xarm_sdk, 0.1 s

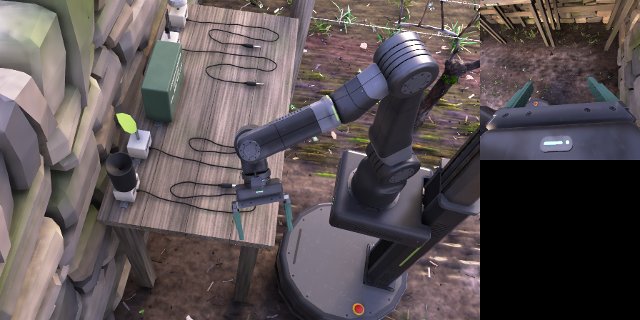R 361 323 266, -37 64 -68, 91 40 -11, 110. Base. Camera 366 782 1334, 8 -51 -86, -97 -25 5
arm.set_servo_cartesian([361.2, 322.9, 266.3, -170.6, -46.6, 106.9])
arm.set_gripper_position(850)
base.move(0.0, 0.0, 0.0)

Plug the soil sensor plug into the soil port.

arm.set_servo_cartesian([362.0, 322.8, 266.1, -170.6, -46.6, 107.0])
base.move(14.5, -39.9, 3.6)
